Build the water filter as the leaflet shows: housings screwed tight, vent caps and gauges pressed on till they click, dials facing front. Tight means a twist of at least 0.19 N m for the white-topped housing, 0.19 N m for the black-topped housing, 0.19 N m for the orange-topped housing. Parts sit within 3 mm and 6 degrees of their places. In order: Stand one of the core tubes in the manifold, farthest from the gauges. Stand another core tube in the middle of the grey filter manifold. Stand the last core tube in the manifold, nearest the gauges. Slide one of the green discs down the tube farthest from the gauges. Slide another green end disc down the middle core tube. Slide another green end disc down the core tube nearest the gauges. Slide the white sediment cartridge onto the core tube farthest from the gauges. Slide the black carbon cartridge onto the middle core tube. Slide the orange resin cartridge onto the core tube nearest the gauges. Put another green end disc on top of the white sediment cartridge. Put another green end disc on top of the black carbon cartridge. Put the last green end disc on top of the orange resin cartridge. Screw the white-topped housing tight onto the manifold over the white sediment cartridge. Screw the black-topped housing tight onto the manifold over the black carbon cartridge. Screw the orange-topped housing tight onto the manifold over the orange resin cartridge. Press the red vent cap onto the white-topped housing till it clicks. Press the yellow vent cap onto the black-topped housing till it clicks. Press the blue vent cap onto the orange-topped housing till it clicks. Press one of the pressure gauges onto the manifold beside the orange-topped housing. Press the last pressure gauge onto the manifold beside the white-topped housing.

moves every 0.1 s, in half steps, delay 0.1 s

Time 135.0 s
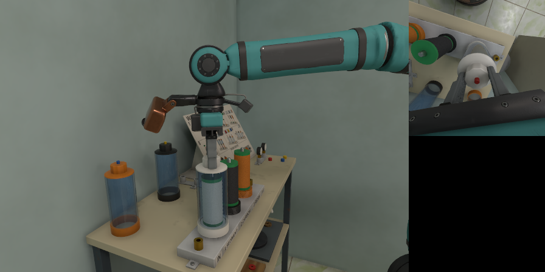C512 R503550401500600500494500400043

R501498502500646500500
R501498502500646500500
R501498502500648500500
R501498502500648500500
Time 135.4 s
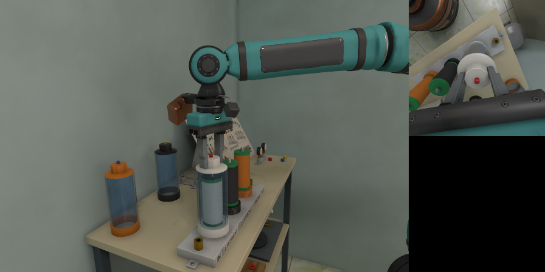C512 R503551401500600500422500437043

R501498502500646500500
R501498502500646500500
R503498503500646500500
R503498503500646500500
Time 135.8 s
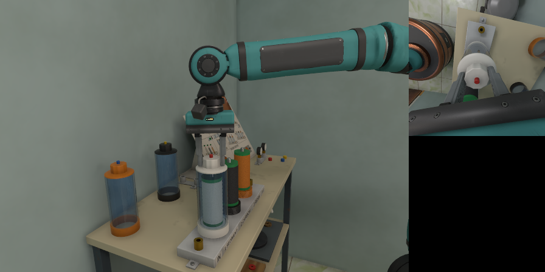C512 R502551401500600500401500515043

R503498503501646498500
R503498503501644498500
R503498503501626498500
R503498503501600498500
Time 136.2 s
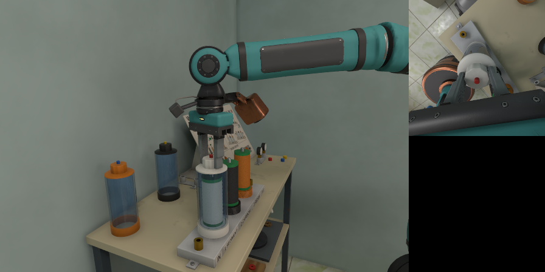C512 R502551401500600500444500583043

R503498503501564498500
hold
hold
R504498501500504500500
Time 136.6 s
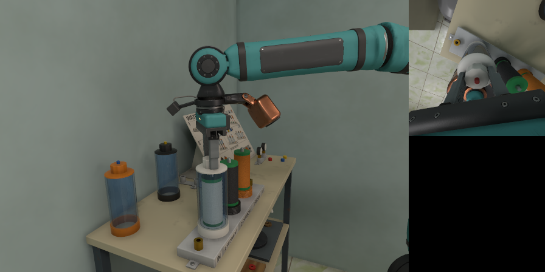C512 R502551401500600500477500597043

hold
hold
hold
R504498501500498500511
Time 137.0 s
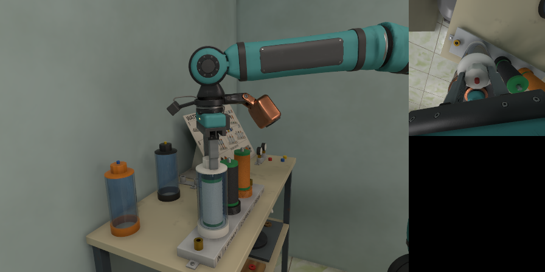C512 R502551401500600500479500598043

hold
R504496501
hold
R502496501500492500500
R502498501500474500500
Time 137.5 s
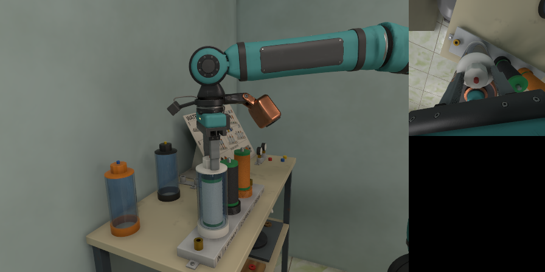C512 R503551402500600500478500598054

R502498501500448500500
R502498501500412500500
R504498501500386500500
R504496499500368500500
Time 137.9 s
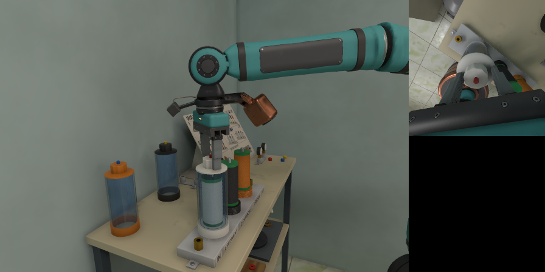C512 R502551402500600500455500589054

R504496499500362500500
R502496499500360500500
R502498501499360502500
R502498501499360502500
